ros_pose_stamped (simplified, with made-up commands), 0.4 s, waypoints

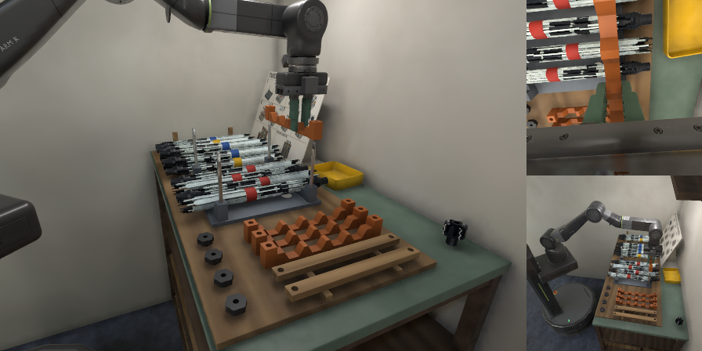R 534 -558 192, 0 0 -100, 71 -70 0, 17. Base. Camera -151 -734 343, 87 34 -37, 37 -93 1
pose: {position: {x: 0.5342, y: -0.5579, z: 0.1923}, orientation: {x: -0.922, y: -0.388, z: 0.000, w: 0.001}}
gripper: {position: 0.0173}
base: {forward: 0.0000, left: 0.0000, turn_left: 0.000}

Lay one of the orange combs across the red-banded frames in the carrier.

pose: {position: {x: 0.5345, y: -0.5578, z: 0.1444}, orientation: {x: -0.922, y: -0.387, z: 0.002, w: -0.002}}
gripper: {position: 0.0000}
